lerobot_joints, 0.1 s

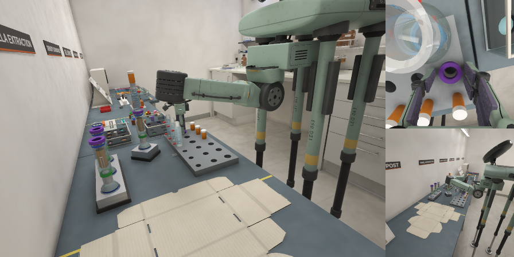R joints -4 103 90 121 79 83 -102, 449 -347 826, 0 0 -100, -26 -97 0, 54. Torso joints 609. Base. Camera 758 586 1200, -34 -87 -36, -91 40 -8
{"j1.pos": -4.0, "j2.pos": 103.0, "j3.pos": 90.1, "j4.pos": 121.3, "j5.pos": 79.1, "j6.pos": 83.2, "j7.pos": -101.6, "grip.pos": 45, "t1.pos": 608.6, "forward.pos": 0.0, "left.pos": 0.0, "turn_left.pos": 0.0}

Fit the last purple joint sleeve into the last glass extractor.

{"j1.pos": -4.0, "j2.pos": 103.0, "j3.pos": 90.1, "j4.pos": 121.3, "j5.pos": 79.0, "j6.pos": 83.2, "j7.pos": -101.9, "grip.pos": 33, "t1.pos": 608.6, "forward.pos": 0.1, "left.pos": 0.0, "turn_left.pos": 0.0}
